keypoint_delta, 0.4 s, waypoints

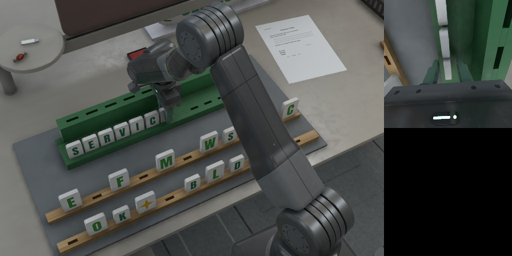R -77 1157 976, 0 100 0, -46 0 89, 36. Base. Camera 1223, 0 78 62, 100 0 0

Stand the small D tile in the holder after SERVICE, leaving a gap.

R506460495501499497497499505 B500500500
